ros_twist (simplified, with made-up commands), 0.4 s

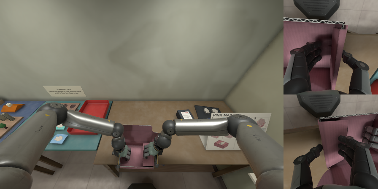R 351 -61 71, 1 22 -97, 3 97 23, 41, tips 0 -31 145, 23 28 146, 0 28 146, -23 28 147. L 357 141 22, 0 4 -100, 5 100 4, 49, tips 0 34 145, 23 -33 147, 0 -33 147, -23 -33 147. Base. Head 0 41. Camera 136 1 802, 75 0 -66, 0 -100 0

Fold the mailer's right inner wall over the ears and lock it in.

right_twist: {linear: {x: 0.000, y: -0.002, z: -0.008}, angular: {x: -0.14, y: -0.01, z: 0.00}}
right_gripper: {position: 0.007}
right_thumb: {thumb_x: 0.000, thumb_y: 0.058, thumb_z: -0.019}
right_index: {index_x: 0.000, index_y: -0.031, index_z: -0.006}
right_middle: {middle_x: 0.000, middle_y: -0.031, middle_z: -0.007}
right_ring: {ring_x: 0.000, ring_y: -0.032, ring_z: -0.009}
left_twist: {linear: {x: -0.001, y: -0.002, z: 0.001}, angular: {x: 0.00, y: 0.00, z: 0.00}}
left_gripper: {position: 0.052}
left_thumb: {thumb_x: 0.000, thumb_y: 0.000, thumb_z: 0.000}
left_index: {index_x: 0.000, index_y: 0.000, index_z: 0.000}
left_middle: {middle_x: 0.000, middle_y: 0.000, middle_z: 0.000}
left_ring: {ring_x: 0.000, ring_y: 0.000, ring_z: 0.000}
cmd_vel: {linear: {x: 0.000, y: 0.000}, angular: {z: 0.000}}
head: {pan: 0.00, tilt: 0.00}
